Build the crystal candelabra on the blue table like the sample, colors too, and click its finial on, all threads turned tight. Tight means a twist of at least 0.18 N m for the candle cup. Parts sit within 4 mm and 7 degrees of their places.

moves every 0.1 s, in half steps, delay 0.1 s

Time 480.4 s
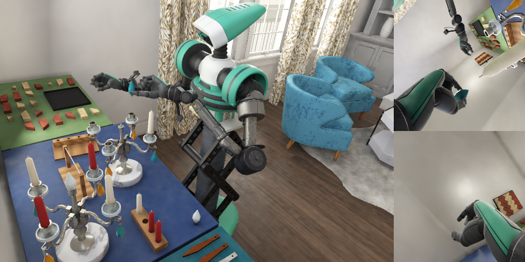C532 R392638556462512408421445526014t515526624i515568626m506543574r490540566l478539559e495670639 L448611496404500473527501404009t515470624i516436625m506456563r490457556l478459551e564653450

B490448473
L501498503 B490445472
B490443471
B489443471
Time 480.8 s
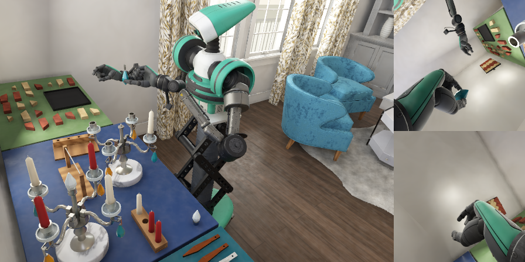C532 R385638588455512412423445532014t515526624i515568626m506543574r490540566l478539559e494670661 L436611523402500480520501402009t515470624i516436625m506456563r490457556l478459551e549653468

B489443470
R502498501 B489443471
B490444472
B490447473
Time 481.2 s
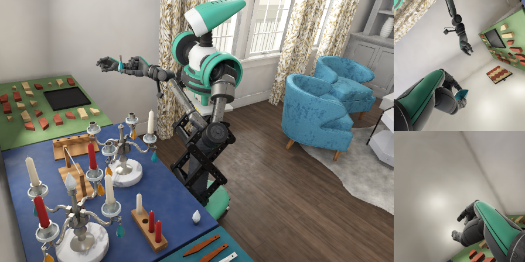C532 R379638622448512416426445538014t515526624i515568626m506543574r490540566l478539559e494670686 L425611553401500488512501401009t515470624i516436625m506456563r490457556l478459551e533653489

B491450474
B491454476
B492458479
B493463481
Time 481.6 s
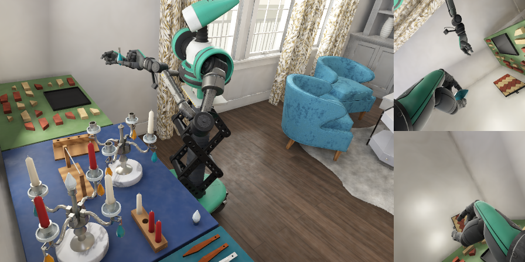C532 R377638652442512419429445543014t515526624i515568626m506543574r490540566l478539559e496670709 L417611580400500495505501400009t515470624i516436625m506456563r490457556l478459551e521653509

B495468483
B496474486
B497480490
B498486494
